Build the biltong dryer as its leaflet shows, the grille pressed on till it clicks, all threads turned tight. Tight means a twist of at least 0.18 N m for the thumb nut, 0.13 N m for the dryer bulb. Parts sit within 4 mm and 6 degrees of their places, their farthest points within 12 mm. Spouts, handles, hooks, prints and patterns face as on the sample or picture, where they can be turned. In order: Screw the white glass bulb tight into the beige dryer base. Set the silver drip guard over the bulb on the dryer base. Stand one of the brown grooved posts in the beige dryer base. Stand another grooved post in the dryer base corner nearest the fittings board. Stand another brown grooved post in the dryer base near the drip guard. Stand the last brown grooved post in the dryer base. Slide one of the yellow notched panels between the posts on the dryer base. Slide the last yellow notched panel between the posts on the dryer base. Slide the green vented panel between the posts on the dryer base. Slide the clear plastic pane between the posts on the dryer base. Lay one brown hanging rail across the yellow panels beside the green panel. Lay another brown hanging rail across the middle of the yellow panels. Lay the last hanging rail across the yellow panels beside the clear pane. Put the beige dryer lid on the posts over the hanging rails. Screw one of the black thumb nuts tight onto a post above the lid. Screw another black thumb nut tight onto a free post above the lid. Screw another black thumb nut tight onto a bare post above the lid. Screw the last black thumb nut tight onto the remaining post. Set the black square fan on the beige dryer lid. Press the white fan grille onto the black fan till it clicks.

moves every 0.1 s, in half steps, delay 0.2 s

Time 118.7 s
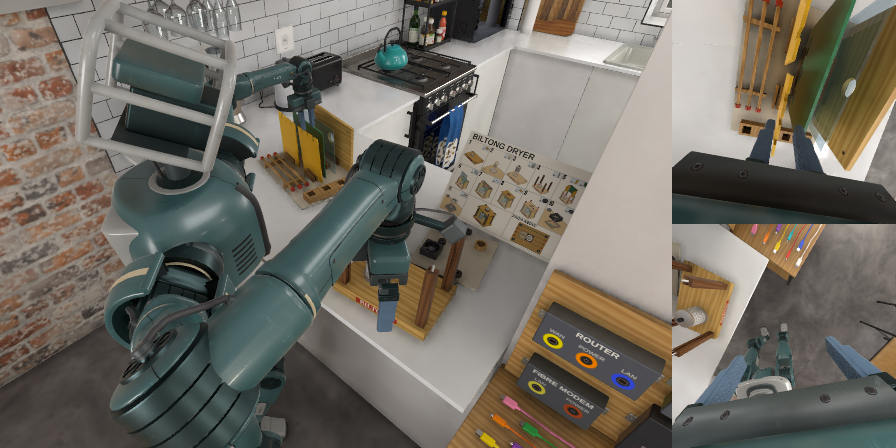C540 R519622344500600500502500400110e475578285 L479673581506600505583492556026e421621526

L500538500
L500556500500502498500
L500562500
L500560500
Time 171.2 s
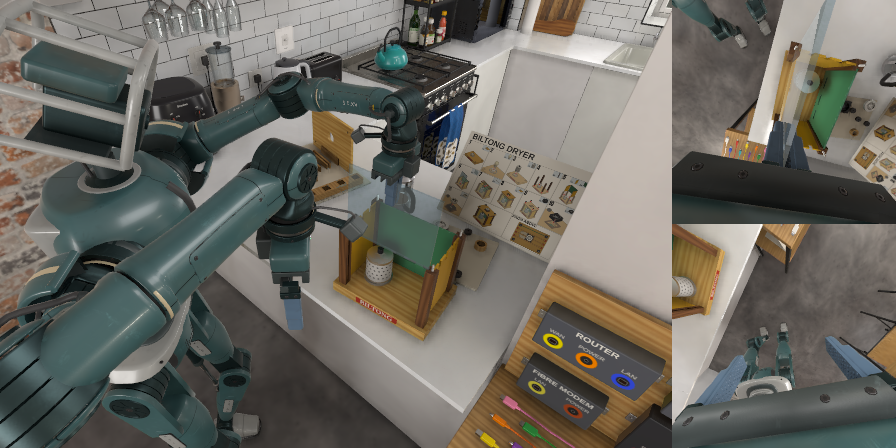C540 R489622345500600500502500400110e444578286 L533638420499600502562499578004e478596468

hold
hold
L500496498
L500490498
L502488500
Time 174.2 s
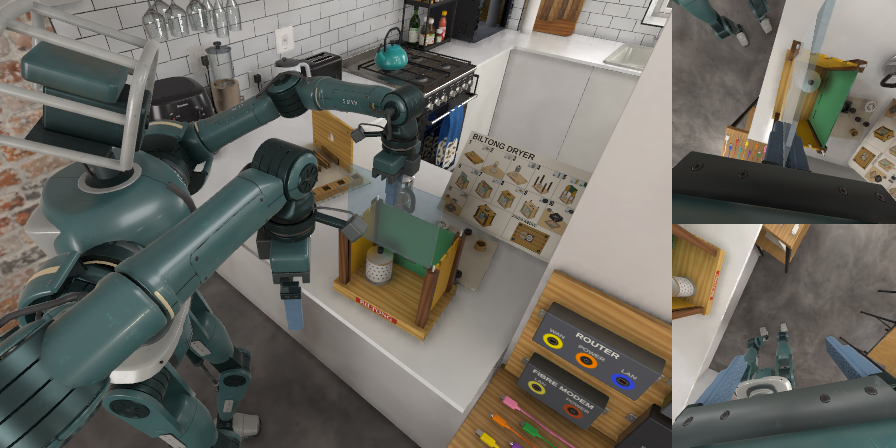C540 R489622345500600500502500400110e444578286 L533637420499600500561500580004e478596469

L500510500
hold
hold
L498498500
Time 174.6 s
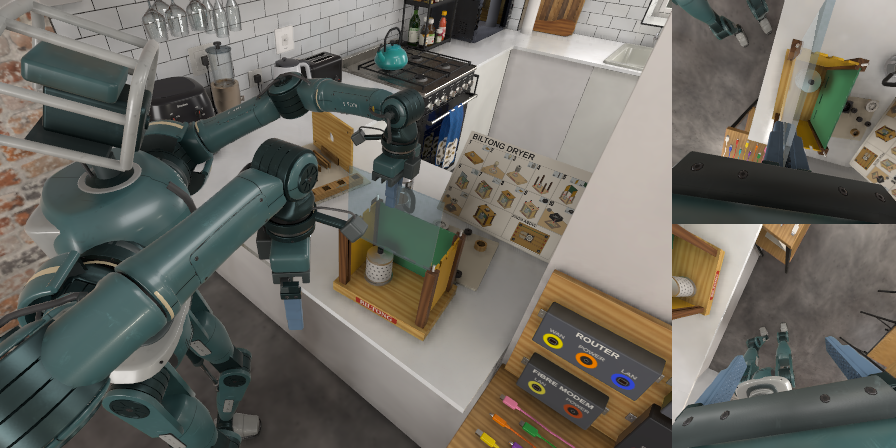C540 R489622345500600500502500400110e444578286 L534639420499600500561500579004e478597469

hold
hold
L500526500
L500556500
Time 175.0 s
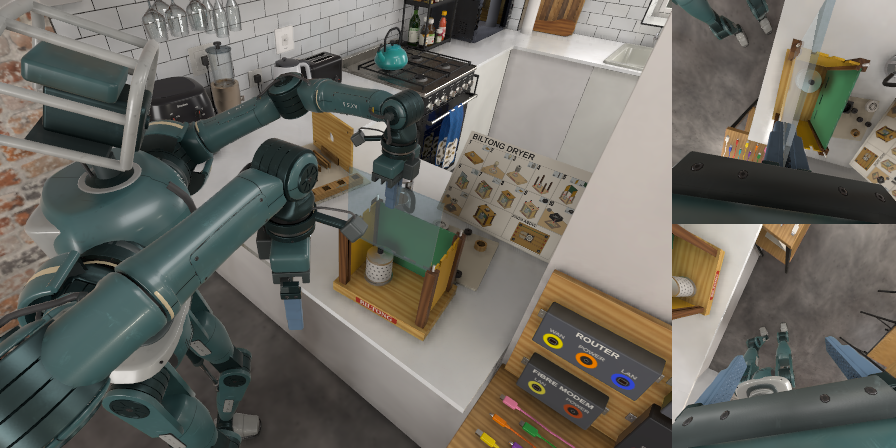C540 R489622345500600500502500400110e444578286 L534639420499600500561500579004e478597469

L500574500
L500572502
L498572500
L500570500
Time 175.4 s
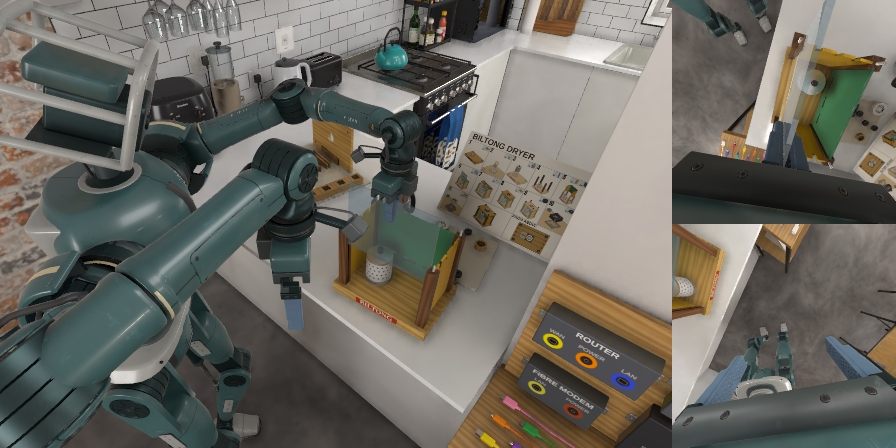C540 R489622345500600500502500400110e444578286 L534652420499600500561500579004e480603472

L500570500
L500570502
L500572502e506528503
L500570500e504526501
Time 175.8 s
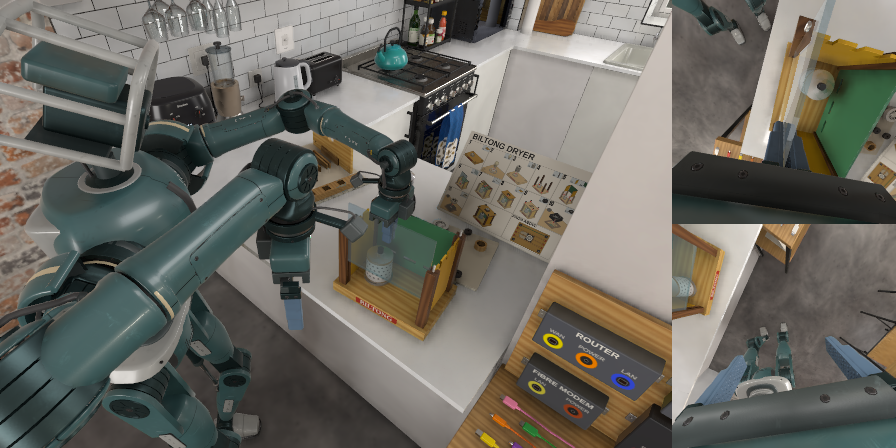C540 R489622345500600500502500400110e444578286 L533668420499600500561500579004e481610474

L500564500
L498556500
L500542500
L500530500
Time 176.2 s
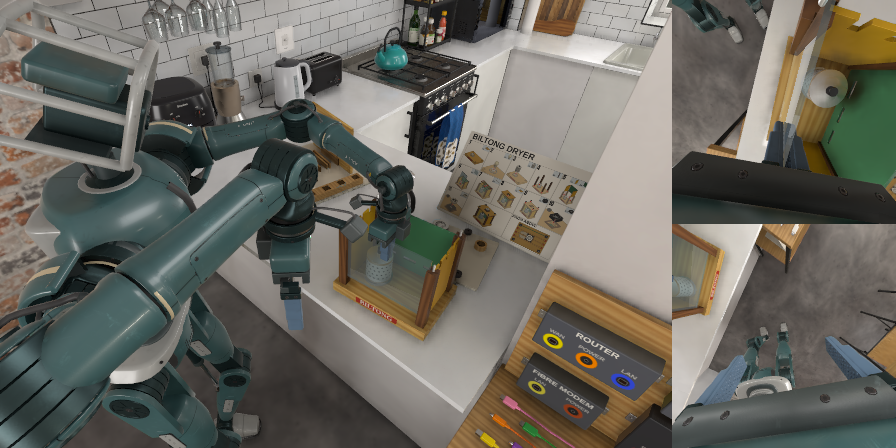C540 R489622345500600500502500400110e444578286 L533682420499600500561500579004e482616474

L500516500
hold
hold
L500504500500500500522
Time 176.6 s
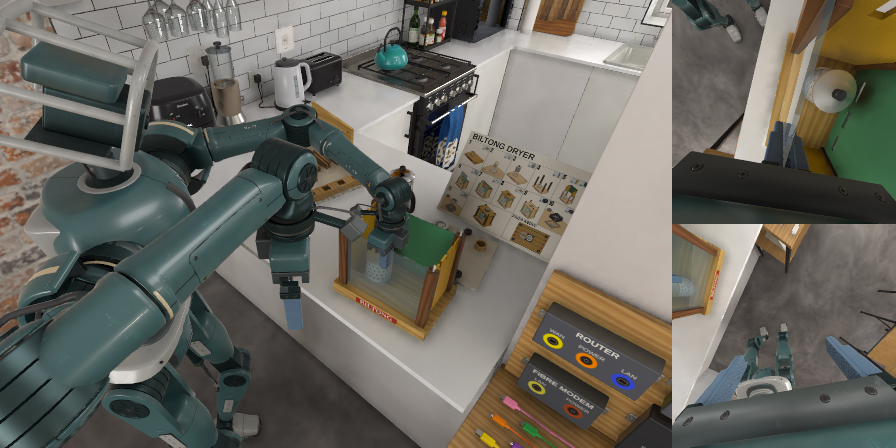C540 R489622345500600500502500400110e444578286 L533686420500600500561500579004e482618474

hold
hold
hold
hold
hold
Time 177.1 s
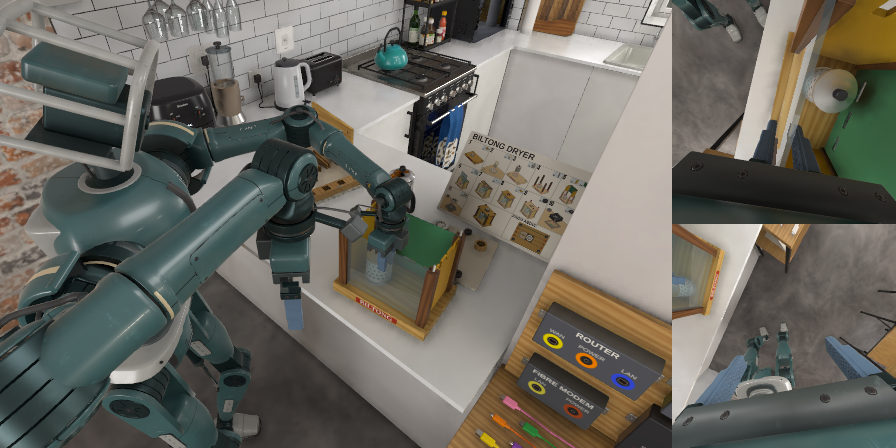C540 R489622345500600500502500400110e444578286 L533687420500600500561500579026e482618474

hold
hold
L500468500
L500438500
L500422500
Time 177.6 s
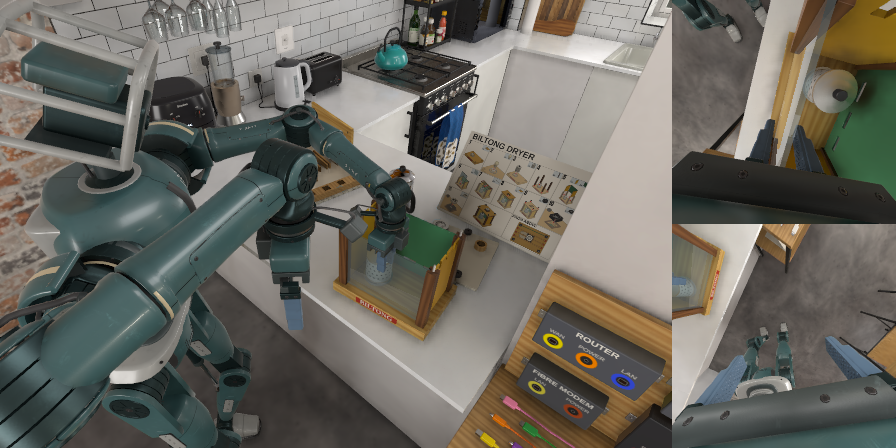C540 R489622345500600500502500400110e444578286 L533685420499600500561500579026e482617474

L497428506502500500495
L486442532502502500500
L472462566502504500500
L459482592502506498500
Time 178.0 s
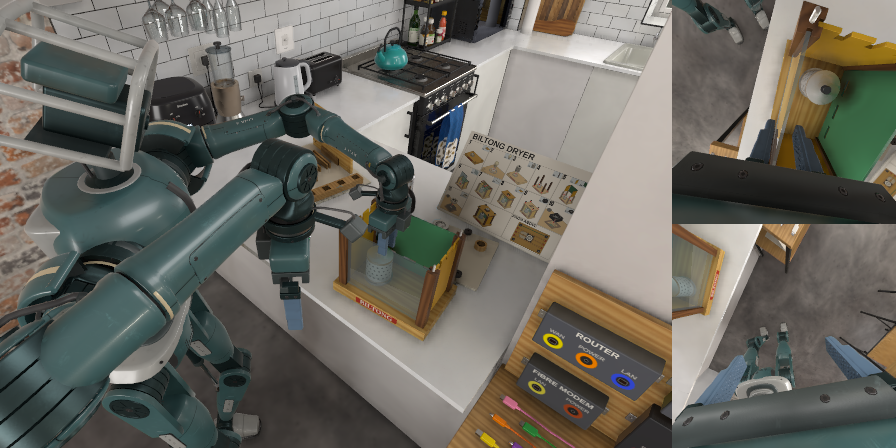C540 R489622345500600500502500400110e444578286 L533671421500600501562500579022e481612474

L455494604502506498500
L452500607502506498500e440494595
L452502607504506499500
L452502607505508497500
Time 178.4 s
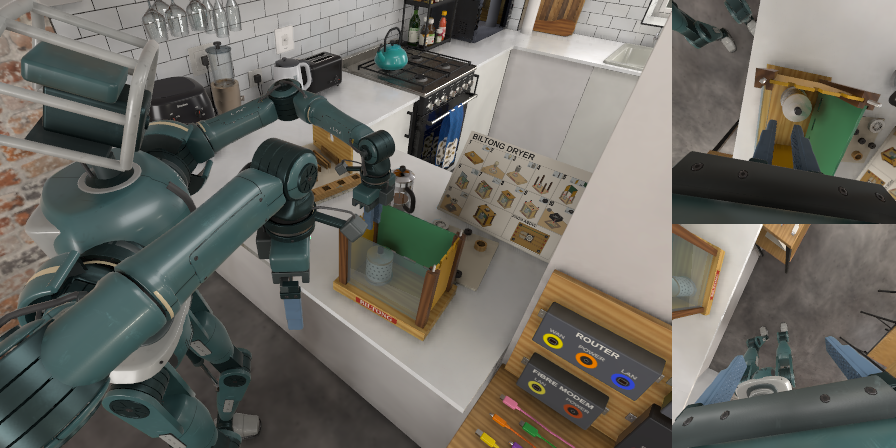C540 R489622345500600500502500400110e444578286 L523667443502600502565497576021e470608496

L452506607504508499500
L455514606502506498500
L455526604502506498500
L455536602502506498500
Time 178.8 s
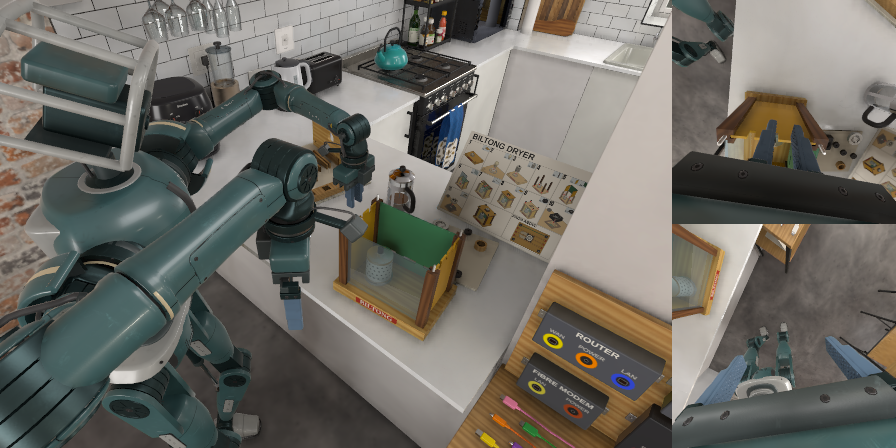C540 R489622345500600500502500400110e444578286 L513669466504600505569494572021e454611513

L456542600502506498500e420524549
L458542598503508496500
L458542600503508496500
L456542600504506499500
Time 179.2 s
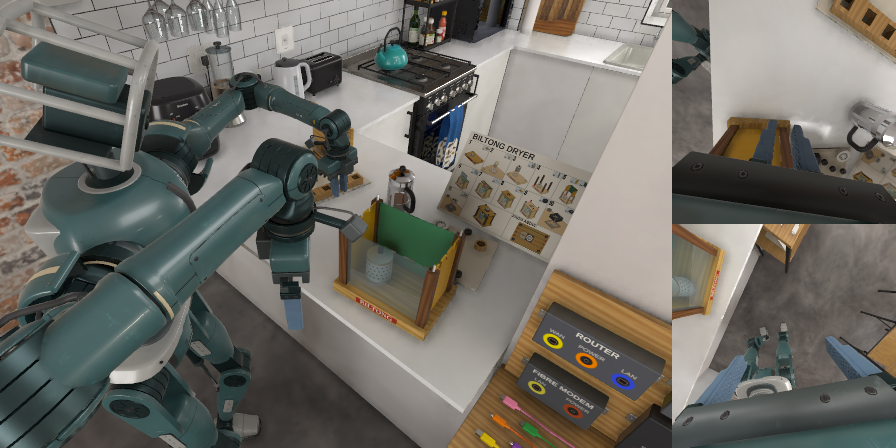C540 R489622345500600500502500400110e444578286 L504677487506600506572491569021e437616524

L456542600504506499500
L458544598503506496500
L458544600503506496500
L456544600503506496500
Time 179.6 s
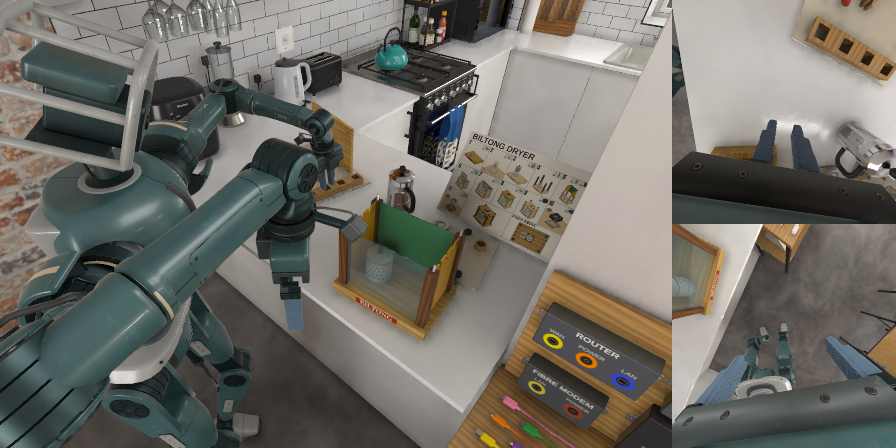C540 R489622345500600500502500400110e444578286 L495686508509599508575489565021e420623529

L456542600503506496500
L458542600503506496500
L458542600502506498500
L458542598502506498500
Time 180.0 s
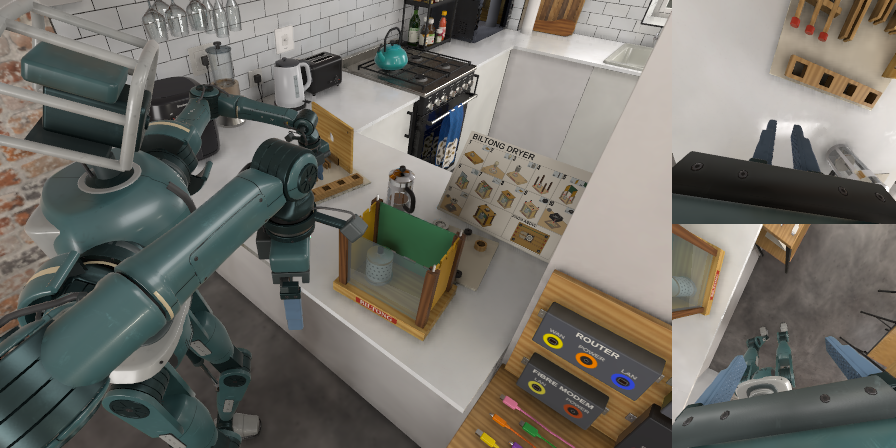C540 R489622345500600500502500400110e444578286 L486695529512599509578486561021e405627530

L458542598503506496500e465514494
L456542600505506497500
L458542600505508497500
L458544600503508496500
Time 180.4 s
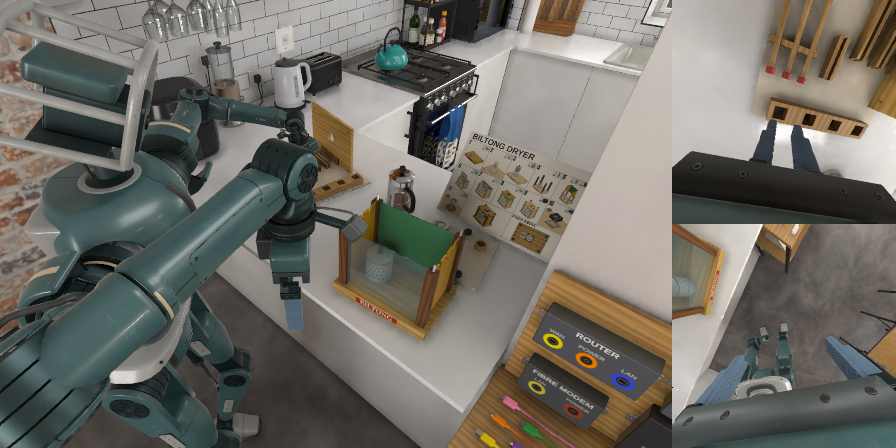C540 R489622345500600500502500400110e444578286 L477704550514599510580483558021e398630529

L458542598503506496500
L462536589503504496500
L468530574503504496500
L482518543502504498500
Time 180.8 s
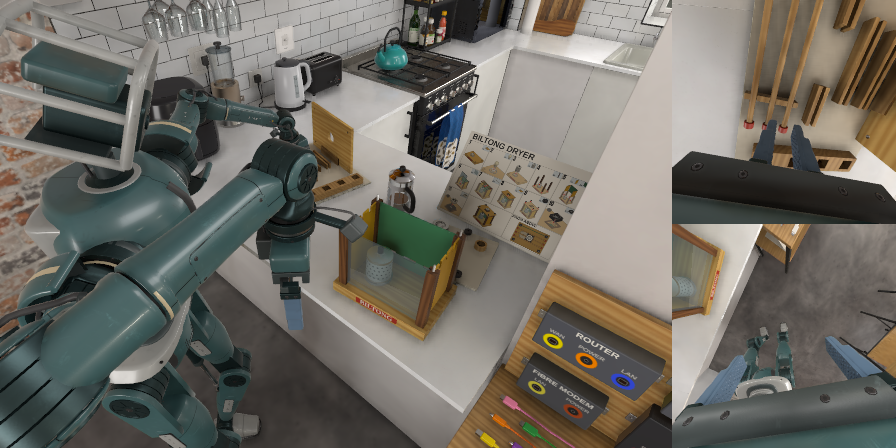C540 R489622345500600500502500400110e444578286 L468712570516598511582481554021e399629529

hold
hold
hold
L504518501
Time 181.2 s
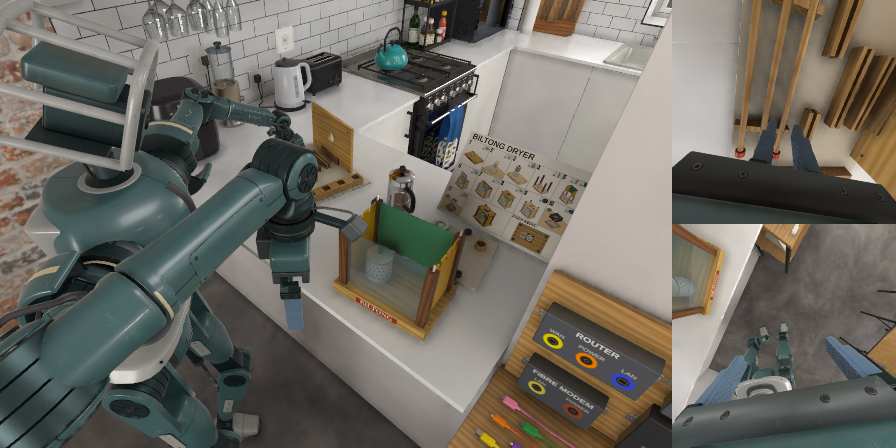C540 R489622345500600500502500400110e444578286 L466715576517598511583479552021e401629529

L508536503
L509544506502498500500
L507538505
L504524503
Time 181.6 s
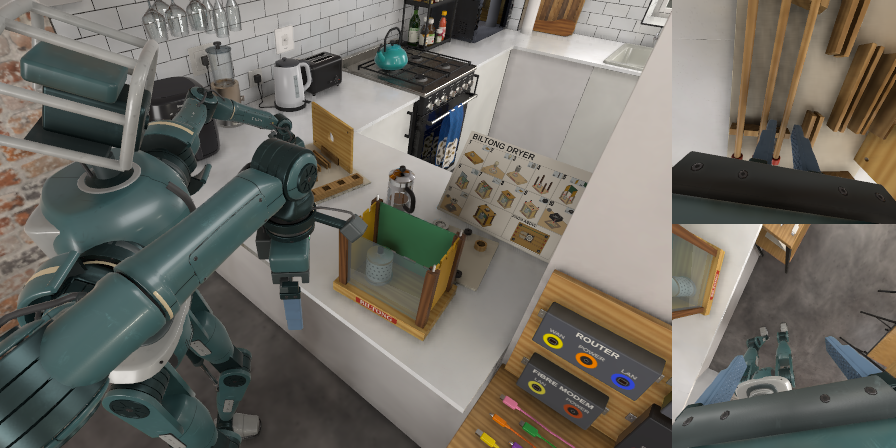C540 R489622345500600500502500400110e444578286 L467721576517598512583479552021e406629530

hold
hold
L500500500500500500493
hold
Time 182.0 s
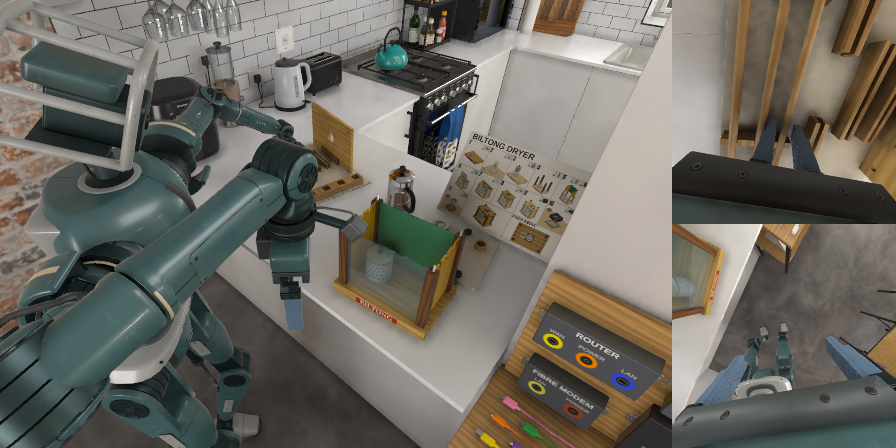C540 R489622345500600500502500400110e444578286 L467724576517598512582479553021e409629530

L500500500500500500493
L500500500500500500494
hold
L500500500500500500497
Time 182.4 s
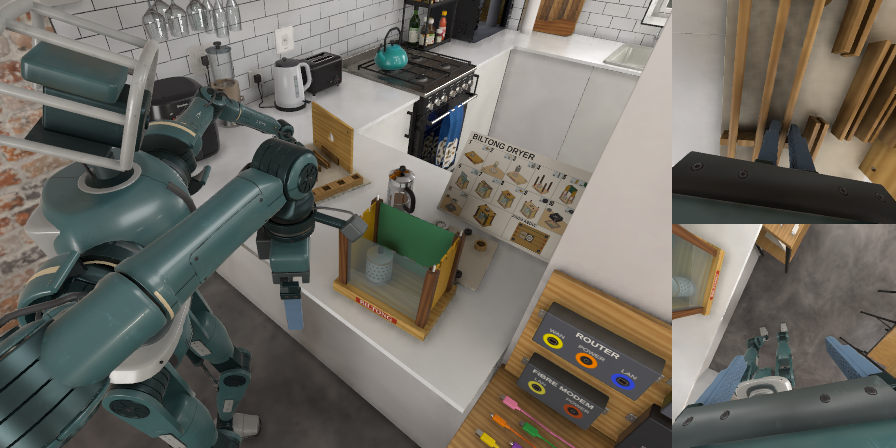C540 R489622345500600500502500400110e444578286 L467724576517598512582479553009e409629530

hold
L500500500500500500497
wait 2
L500474498
L501450496
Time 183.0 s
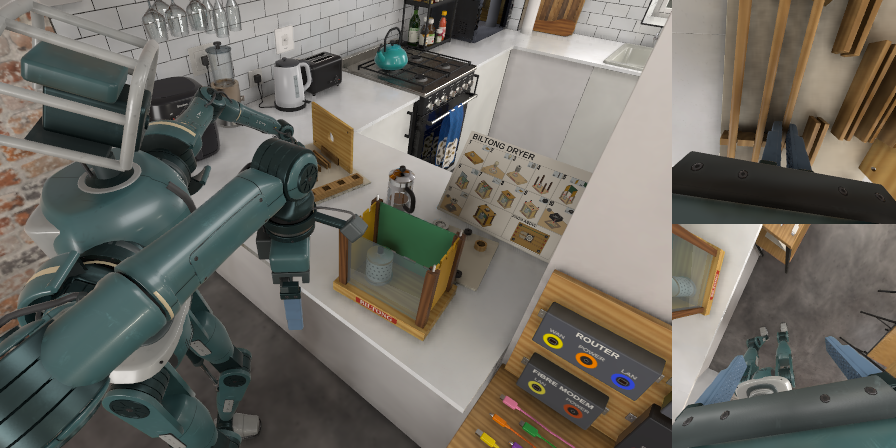C540 R489622345500600500502500400110e444578286 L467724576517598512582479553008e409629530

L503452494498496500500
L509468485498488500500
L526466458498466502500
L539454430497442504500
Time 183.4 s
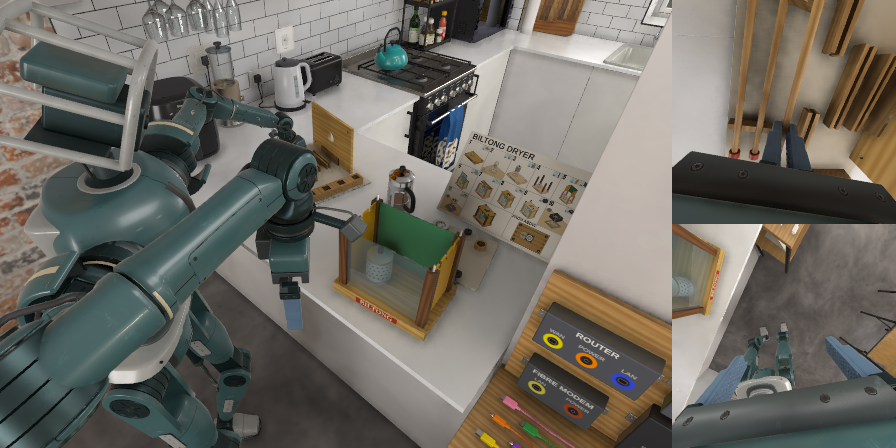C540 R489622345500600500502500400110e444578286 L468716576517598512581479554008e404629530

L547444417498430502500
L546442415496428501500
L548444415496428501500
L548444413495428503500
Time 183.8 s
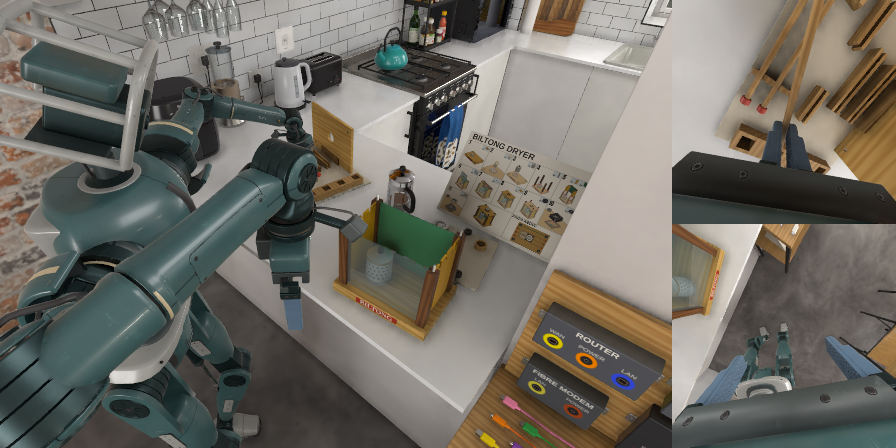C540 R489622345500600500502500400110e444578286 L477704559509598516548482586008e403628529

L548444413495428503500
L548444413496428501500
L548444413494428501500
L549444411494428499500
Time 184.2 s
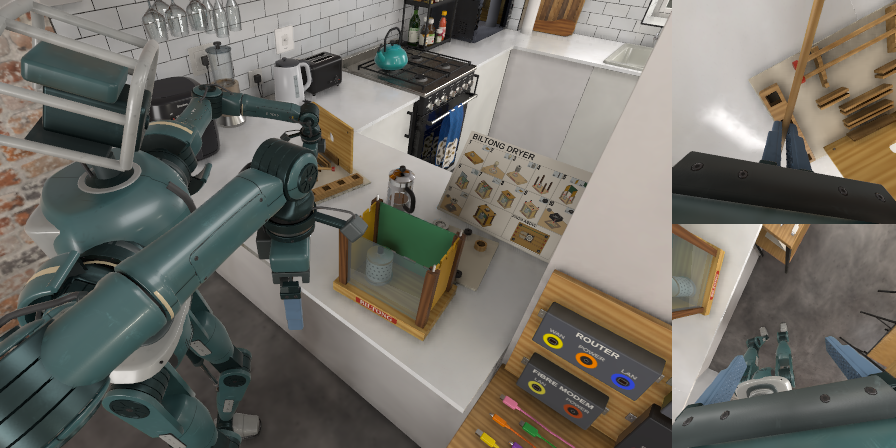C540 R489622345500600500502500400110e444578286 L487692541500599516500484599008e413626530

L549444411496430499500
L549444411496430497500
L551444412496428497500e566472481
L549444411496428497500e567464478
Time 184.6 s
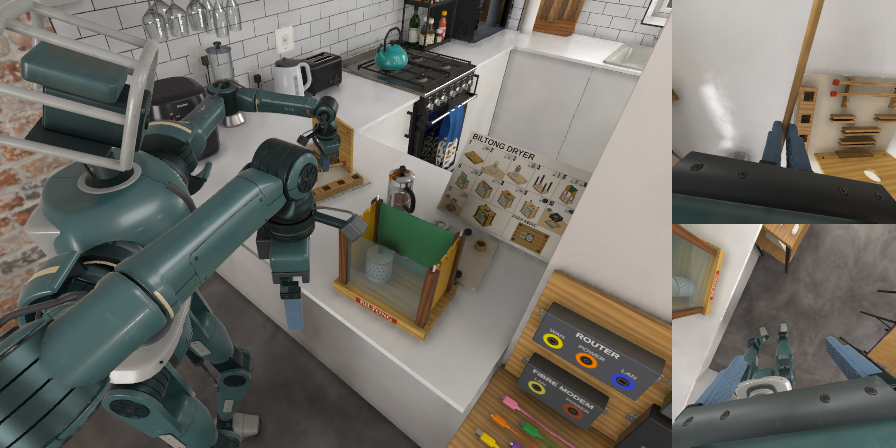C540 R489622345500600500502500400110e444578286 L497681522494599511451488587008e426623528

L550442414496428497500
L550444414496428497500
L551448410496428497500
L553454408497426495500
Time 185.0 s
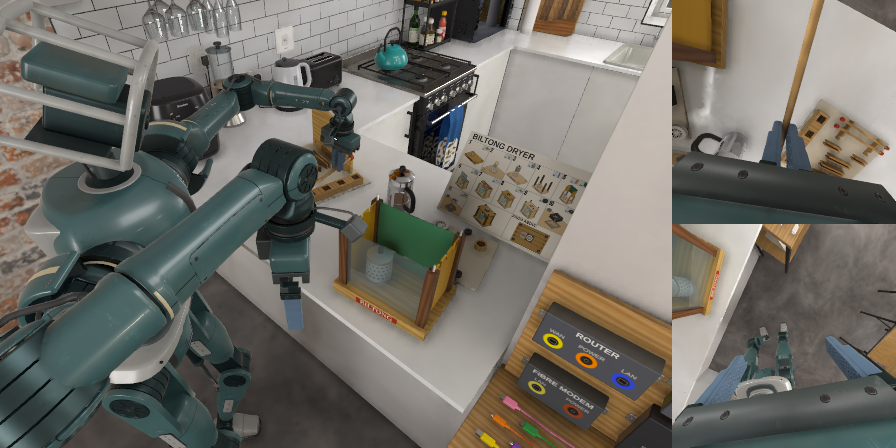C540 R489622345500600500502500400110e444578286 L508669504492600505414491551008e440616522

L556470406499424496500
L558488403501422496500
L559500401503420496500e563478446
L559502401501420494500
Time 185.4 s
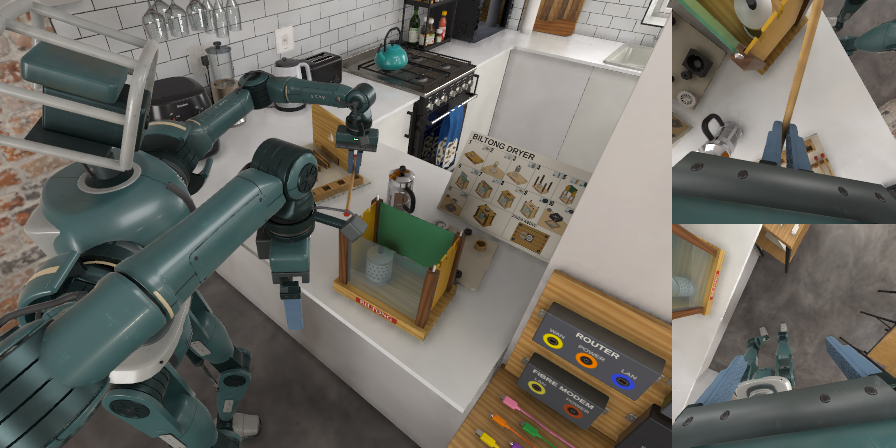C540 R489622345500600500502500400110e444578286 L518662487494600500400494506008e450612516

L558500403501420494500
L555502408501424494500
L540502434501444496500
L523502463500468498500
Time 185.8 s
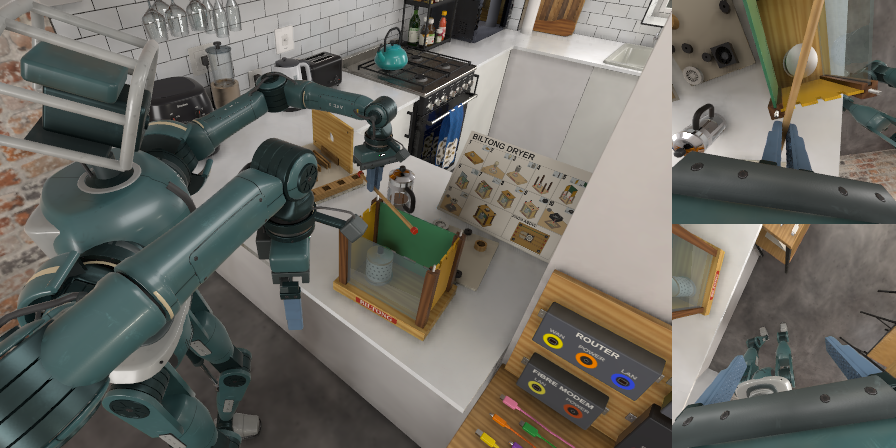C540 R489622345500600500502500400110e444578286 L530662466497600499413497451008e463609504

L511502482500482498500
L509502483500486498500
L511502482500486498500
L512502480500486498500
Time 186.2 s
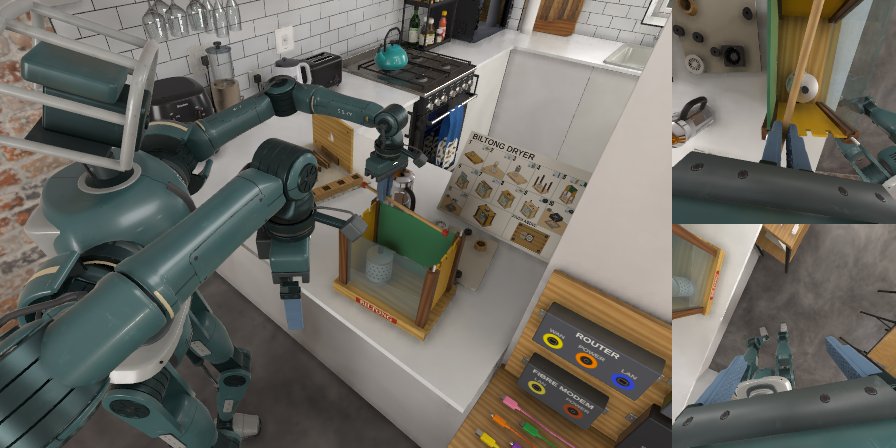C540 R489622345500600500502500400110e444578286 L535663457499600499427499431008e470608495

L509506473500488500500e509474473
L509506473500488500500e504432454
L510500488500484498500e499420451
L508498499500486498500e495448469
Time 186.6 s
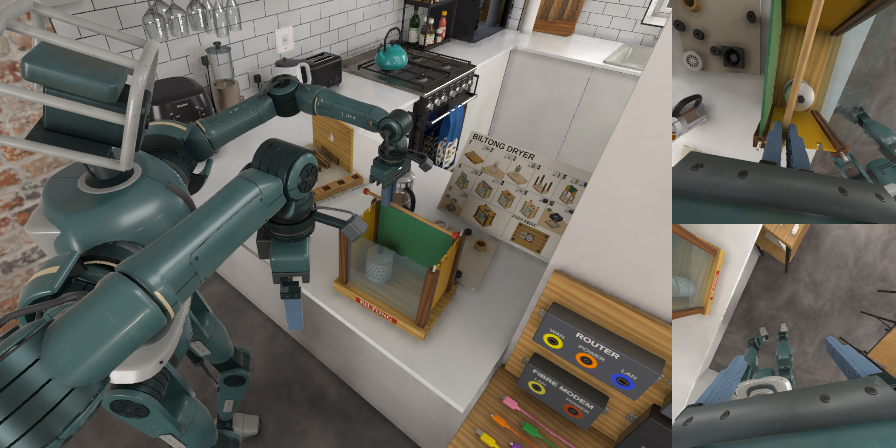C540 R489622345500600500502500400110e444578286 L537664452499600500434499425008e472602489

L506516501498492498500e501484486
L502540500
L500546500500502500500
L500526500
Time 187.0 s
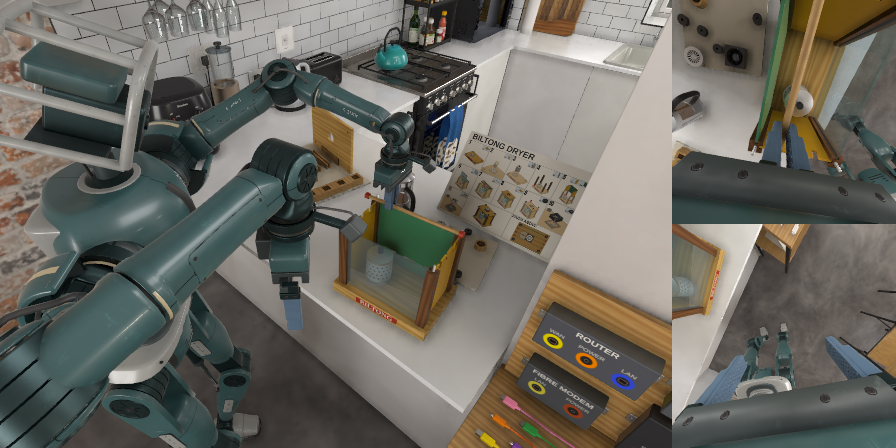C540 R489622345500600500502500400110e444578286 L538668452501600499440500420008e472596485

hold
hold
hold
L498510500
L498518500
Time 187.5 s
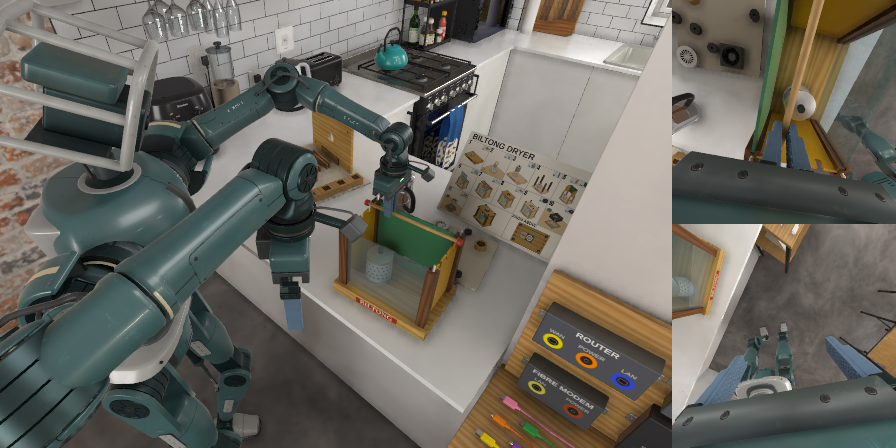C540 R489622345500600500502500400110e444578286 L539671451501600500439500421008e473597485

L498520502
L500516500
L500510500
hold
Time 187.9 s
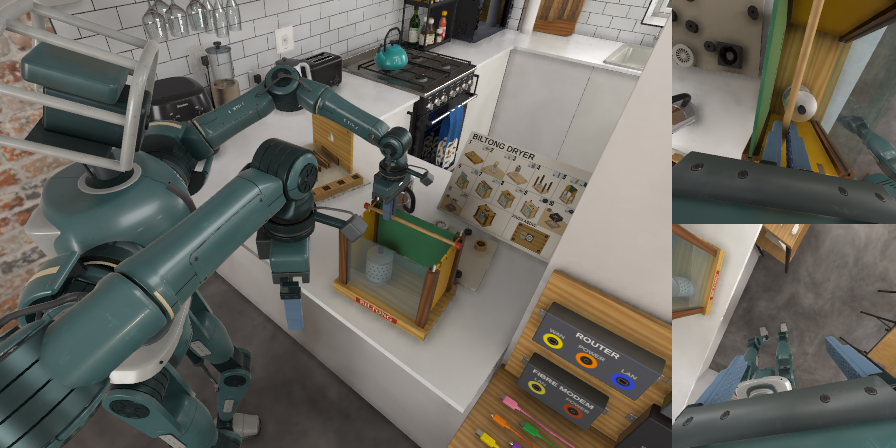C540 R489622345500600500502500400110e444578286 L538674452501600499439500421008e473599485

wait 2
L500510500
L500520500e505502495
L500518500
hold
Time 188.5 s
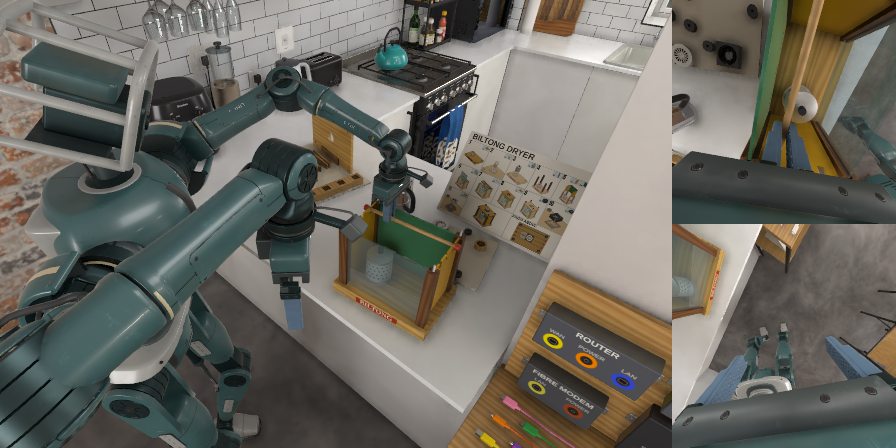C540 R489622345500600500502500400110e444578286 L538676452501600500439500421008e474599485

hold
hold
L500502500500500500513
hold
hold
